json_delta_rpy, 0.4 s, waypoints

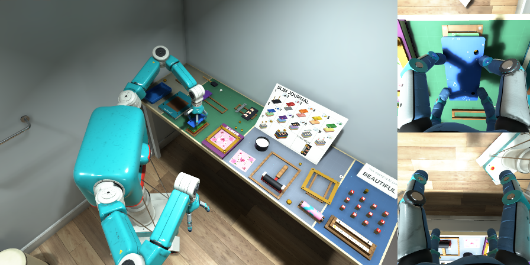R 352 -300 248, 1 -1 -100, 0 100 -1, 126, tips 0 -73 123, 72 0 123, 0 72 123, -72 0 123. L 403 341 83, -1 1 -100, -100 2 1, 69, tips 0 39 123, 43 0 123, 0 -43 123, -42 0 123. Base. Camera 379 -676 1194, 2 63 -77, 100 -4 -1

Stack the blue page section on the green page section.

{"right": {"position": {"x": -0.1, "y": 0.0, "z": 0.1}}, "left": {"position": {"x": -0.4, "y": -0.1, "z": -6.3}, "rotation": {"roll": 0.0, "pitch": -0.1, "yaw": 0.0}, "grip": 0.43, "thumb": {"thumb_x": 0.0, "thumb_y": -26.8, "thumb_z": -9.9}, "index": {"index_x": -39.0, "index_y": 0.0, "index_z": -14.0}, "middle": {"middle_x": 0.0, "middle_y": 38.9, "middle_z": -15.0}, "ring": {"ring_x": 39.0, "ring_y": 0.0, "ring_z": -15.0}}, "base": {"forward": 0.1, "left": 0.0, "turn_left": 0.0}}
